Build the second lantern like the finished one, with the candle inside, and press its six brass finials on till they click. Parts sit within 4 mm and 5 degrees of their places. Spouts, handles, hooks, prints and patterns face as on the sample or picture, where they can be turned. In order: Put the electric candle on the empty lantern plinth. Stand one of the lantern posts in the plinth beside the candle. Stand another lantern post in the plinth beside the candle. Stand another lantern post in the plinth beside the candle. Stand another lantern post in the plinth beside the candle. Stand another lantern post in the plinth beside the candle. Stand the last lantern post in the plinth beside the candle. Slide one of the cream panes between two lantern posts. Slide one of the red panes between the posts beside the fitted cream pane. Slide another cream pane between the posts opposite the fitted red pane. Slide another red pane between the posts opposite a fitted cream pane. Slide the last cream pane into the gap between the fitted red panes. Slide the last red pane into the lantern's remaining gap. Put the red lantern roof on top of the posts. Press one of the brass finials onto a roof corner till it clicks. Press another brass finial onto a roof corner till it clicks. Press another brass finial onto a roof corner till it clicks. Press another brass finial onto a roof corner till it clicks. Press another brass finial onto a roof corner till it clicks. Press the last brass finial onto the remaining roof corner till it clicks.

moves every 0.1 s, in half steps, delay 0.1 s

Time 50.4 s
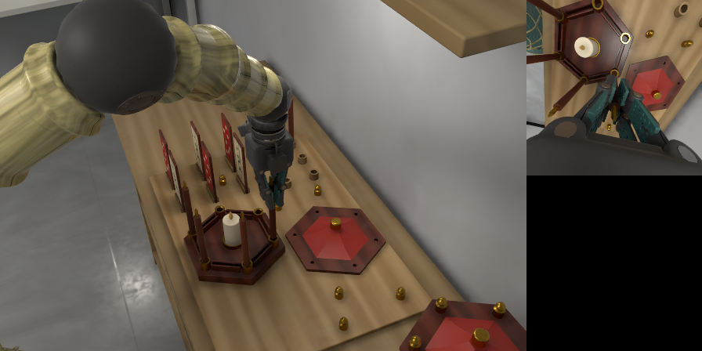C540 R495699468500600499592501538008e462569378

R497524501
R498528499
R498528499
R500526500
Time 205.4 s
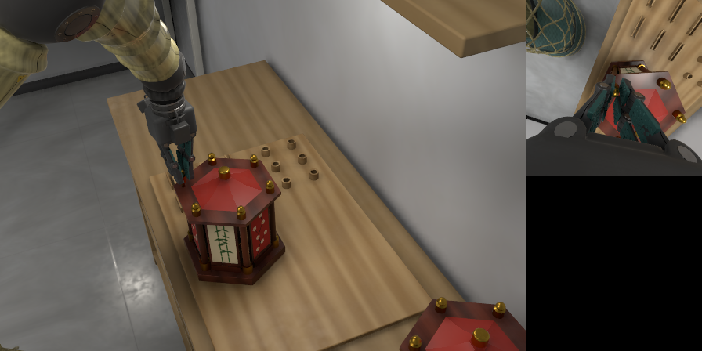C540 R450685474500600500584500554011e448550382

R500514500
hold
hold
hold
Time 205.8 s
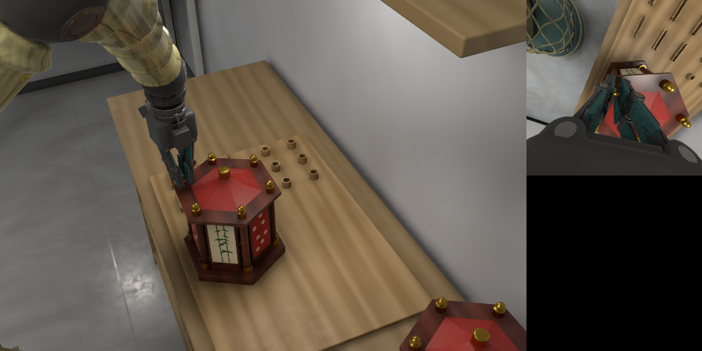C540 R450687474501600500584500554011e449551383

hold
R500512500
R501524503
R501528503
R500534500
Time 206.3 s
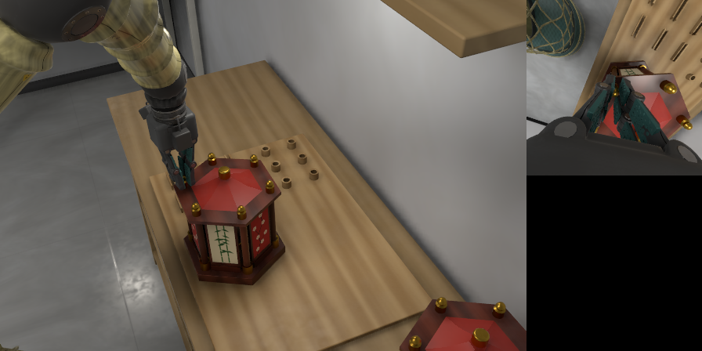C540 R450688475501600500584499554010e449551384

R501538498
R501536498
R501526498
R499514497
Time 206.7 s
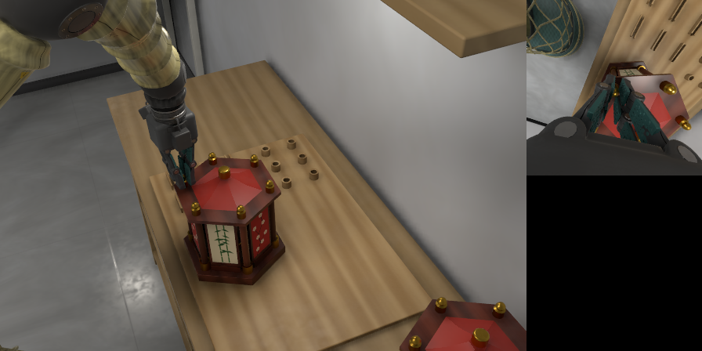C540 R450688475501600500584499554010e449551384

R499504497
R499496497e504504493
R500494500
R500494500
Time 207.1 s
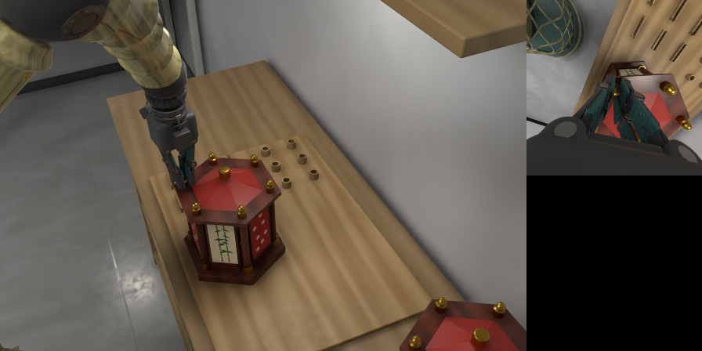C540 R450688474501600500584500554010e449552383

hold
hold
hold
R500504500
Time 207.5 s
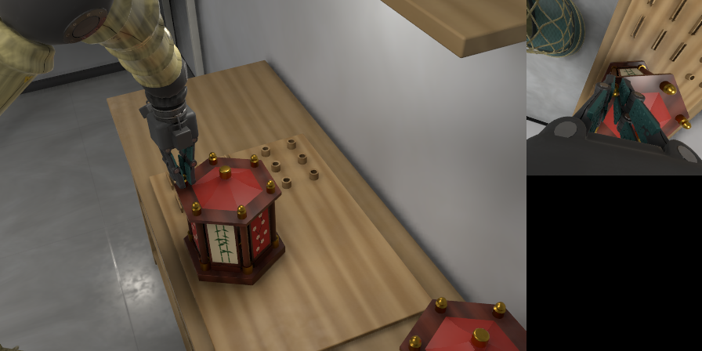C540 R450687474500600500584500554010e449551383

R499510502
R497510501
R498510499500500500517
hold
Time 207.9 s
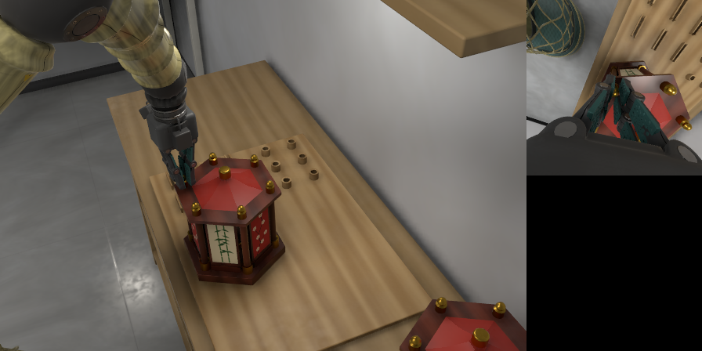C540 R450688475501600500584499554011e449551384

hold
hold
hold
R497486501
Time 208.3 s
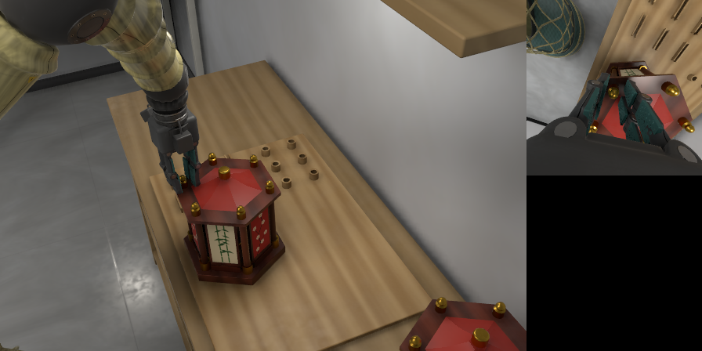C540 R450689474500600500584500554028e449552384

R499472502
R500454500
R501440498500500500540
R500430488500500500540e484480453
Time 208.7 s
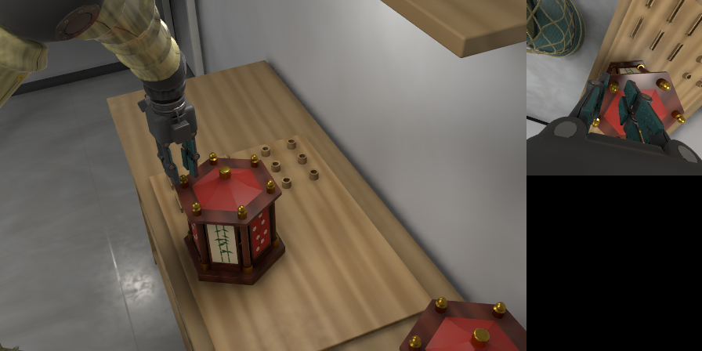C540 R450680474501600500584500554028e447548379

R500430477500500500540e484482441
R502438459500500500540e483484431
R502452447499500502540
R502468443499500502530
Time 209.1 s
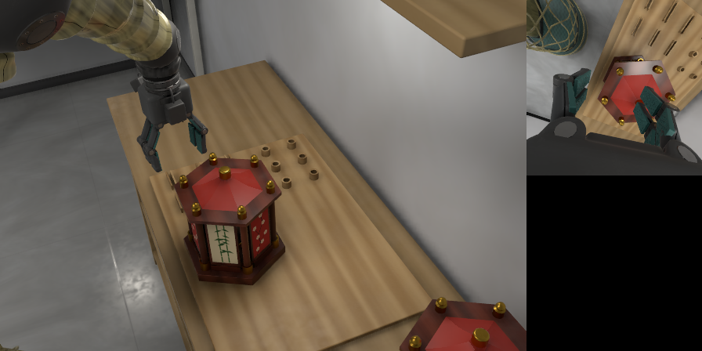C540 R450667466500600500584500553093e443545364

R502482447
R501492463
R499500478
R501500491
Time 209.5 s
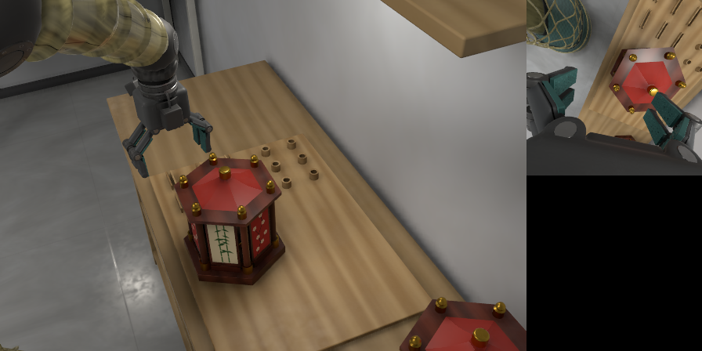C540 R451664457500600500584500554112e441545355

hold
R500500500
hold
hold
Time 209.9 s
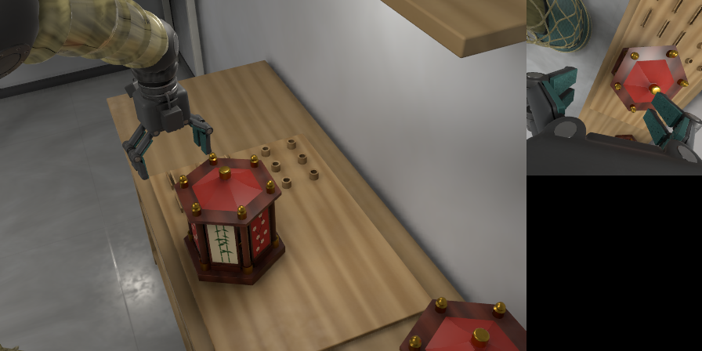C540 R451664457500600500584500554112e441545354

hold
hold
hold
hold
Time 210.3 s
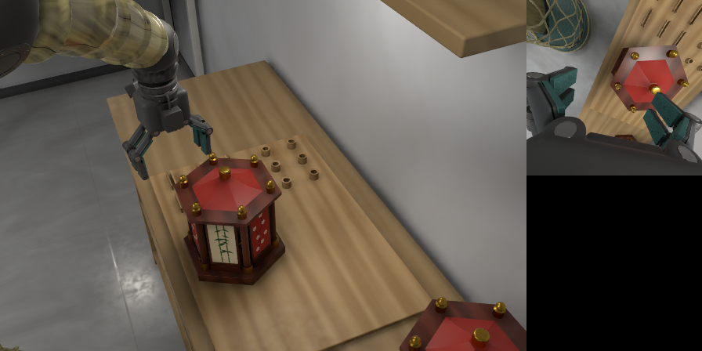C540 R451664457500600500584500554112e441545354

hold
hold
hold
hold
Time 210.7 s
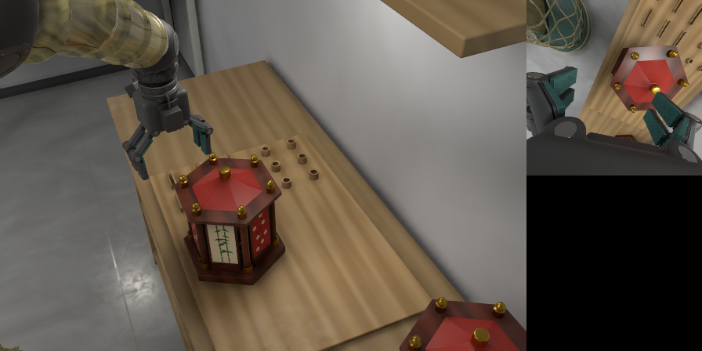C540 R451664457500600500584500554112e441545354

done
